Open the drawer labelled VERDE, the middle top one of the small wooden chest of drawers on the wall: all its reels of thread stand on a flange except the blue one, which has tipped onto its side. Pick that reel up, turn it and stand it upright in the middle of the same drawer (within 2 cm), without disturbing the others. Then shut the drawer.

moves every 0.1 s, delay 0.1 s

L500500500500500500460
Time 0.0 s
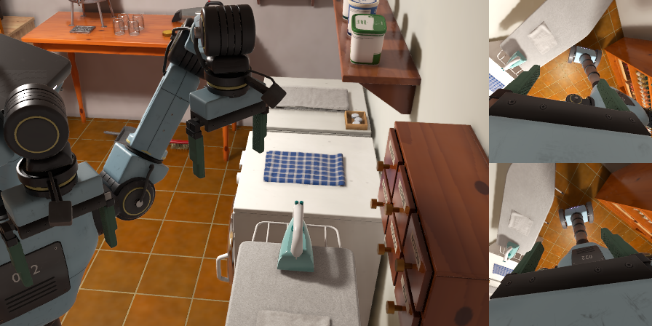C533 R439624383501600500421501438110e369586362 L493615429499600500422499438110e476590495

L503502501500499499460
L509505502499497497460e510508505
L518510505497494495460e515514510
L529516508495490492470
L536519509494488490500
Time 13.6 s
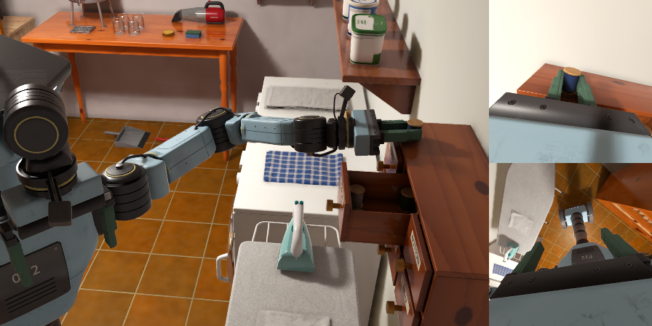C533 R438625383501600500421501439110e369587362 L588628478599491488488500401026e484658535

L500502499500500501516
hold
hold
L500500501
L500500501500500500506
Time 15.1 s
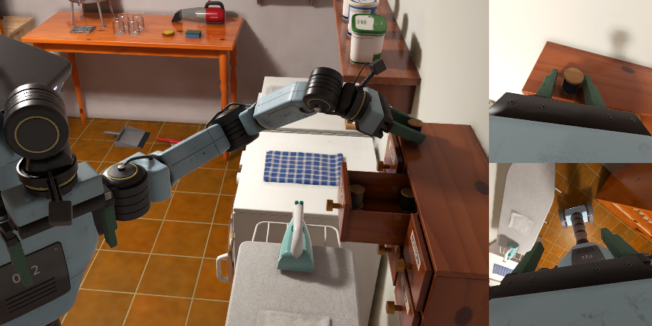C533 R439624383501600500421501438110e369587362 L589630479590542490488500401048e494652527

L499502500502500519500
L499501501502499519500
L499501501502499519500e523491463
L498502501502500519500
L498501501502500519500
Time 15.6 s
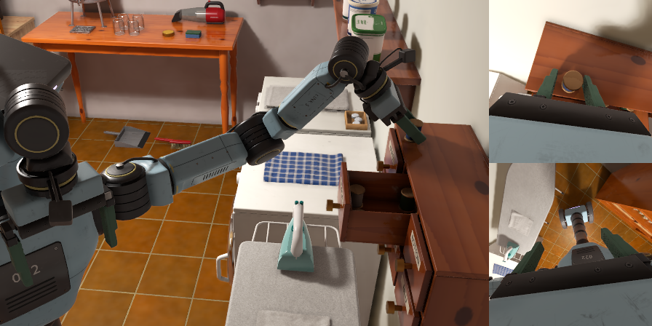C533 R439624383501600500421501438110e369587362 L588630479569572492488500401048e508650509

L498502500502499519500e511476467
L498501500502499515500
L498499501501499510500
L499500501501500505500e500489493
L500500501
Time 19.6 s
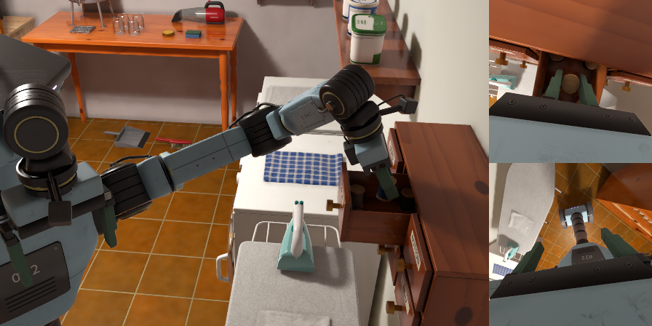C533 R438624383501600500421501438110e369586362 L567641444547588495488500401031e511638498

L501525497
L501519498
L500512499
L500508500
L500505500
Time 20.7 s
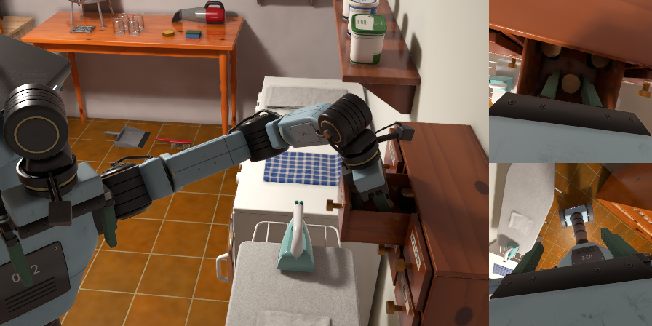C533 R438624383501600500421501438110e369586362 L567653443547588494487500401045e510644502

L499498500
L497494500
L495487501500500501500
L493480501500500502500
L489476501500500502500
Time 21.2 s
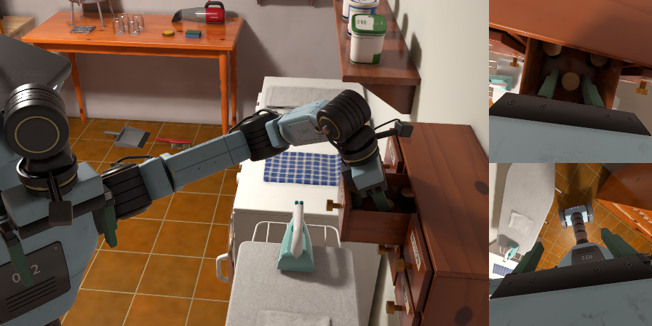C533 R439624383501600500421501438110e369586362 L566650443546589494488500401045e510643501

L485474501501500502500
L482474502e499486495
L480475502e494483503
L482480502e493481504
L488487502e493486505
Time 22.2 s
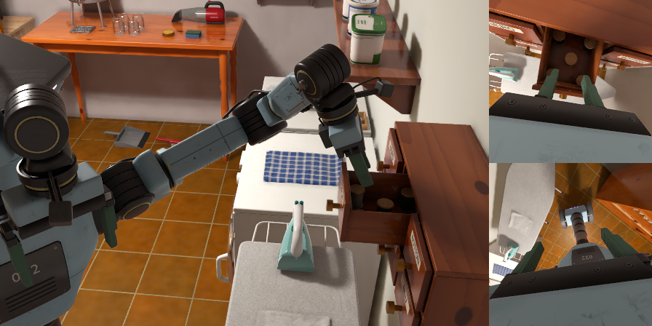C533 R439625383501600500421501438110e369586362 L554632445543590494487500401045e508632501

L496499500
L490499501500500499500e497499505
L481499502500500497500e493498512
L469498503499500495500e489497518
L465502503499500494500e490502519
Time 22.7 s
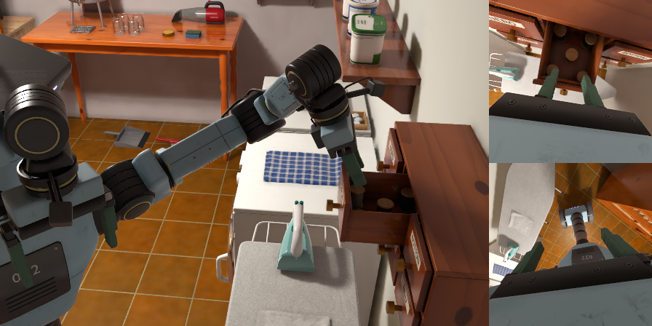C533 R439625383501600500421501439110e369587362 L550632445546589495487500401045e506631503

L471512502499500494500e495512516
L484522501499500494500
L496529501499500494500
L505526500500500496500
L511515499500500498500
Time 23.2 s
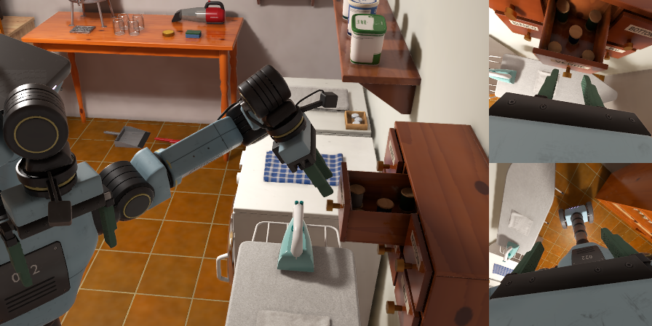C533 R439624383501600500421501438110e369586362 L538640447557582493487500401045e504640511

L515506499500500499500e503507497
L519503499e503504496
L524502498e503500495
L529500497e504498493
L531500497
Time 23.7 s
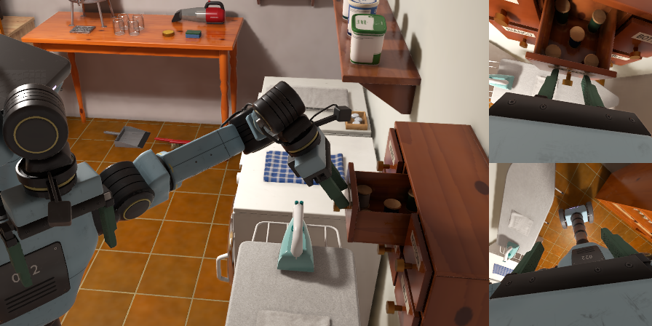C533 R438624383501600500421501438110e369586362 L547645446558581493487500401045e506644510

L532500496
L531499496
L528499497500499499500
L524500498
L518500498
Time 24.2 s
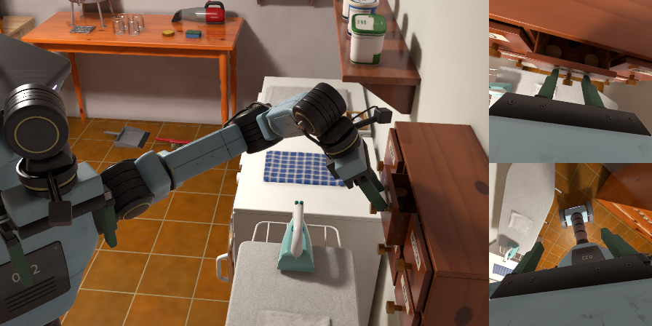C533 R439624383501600500421501438110e369586362 L564644443558581493488500401045e508641506

L512500499
L508500499
L504500500
hold
hold
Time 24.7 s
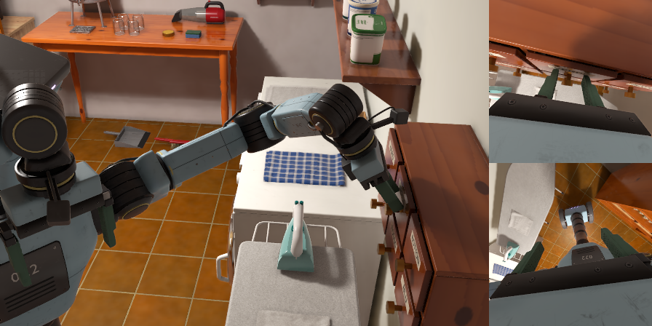C533 R438624383501600500421501438110e369586362 L569644443558581493488500401045e508639504

hold
hold
L497499500
L489497501
L475494503
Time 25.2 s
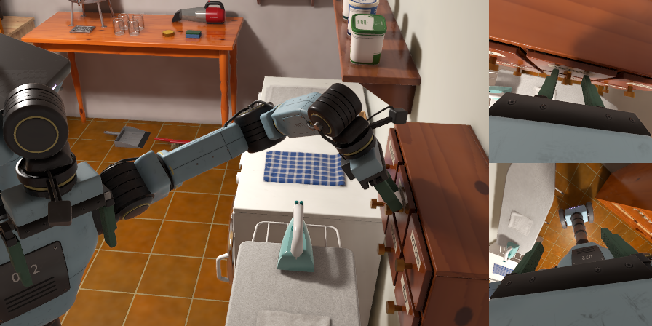C533 R439624383501600500421501438110e369586362 L568644443558581493488500401045e508639504

L463491504
L460490504
L465493504
L477495503
L487498502
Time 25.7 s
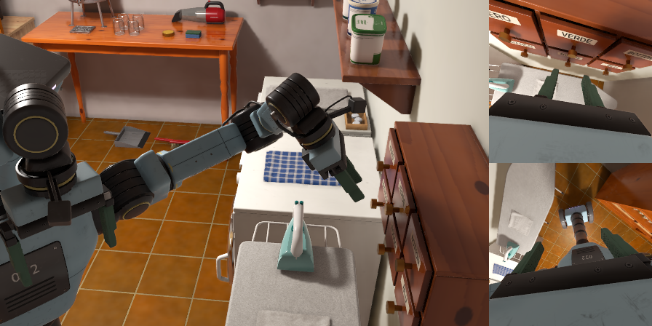C533 R438624383501600500421501438110e369586362 L550640445559580493488500401045e507641508

L493499501
hold
hold
hold
hold
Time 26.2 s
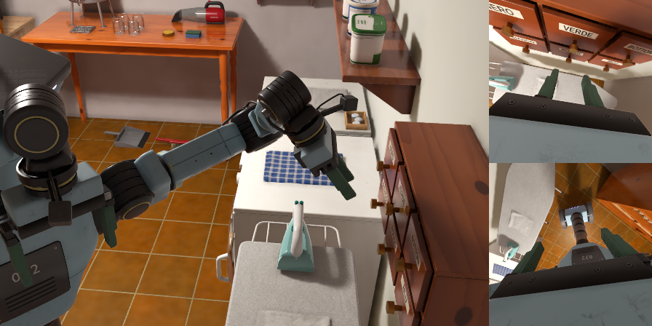C533 R438624383501600500421501438110e369586362 L548639446559581493488500401045e507641508

hold
hold
hold
hold
hold
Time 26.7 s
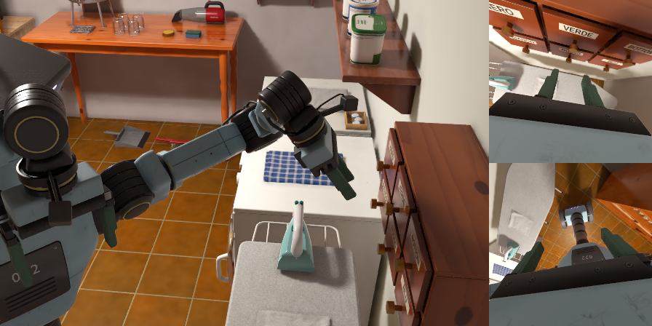C533 R439624383501600500421501438110e369586362 L548640446559581493488500401045e507641508

hold
hold
hold
hold
hold
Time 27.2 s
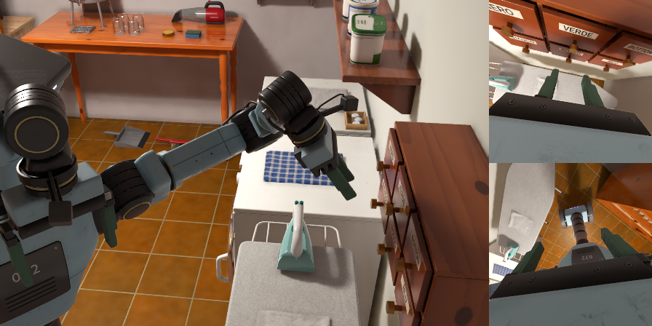C533 R439624383501600500421501438110e369586362 L548640446559581493488500401045e507641508

done
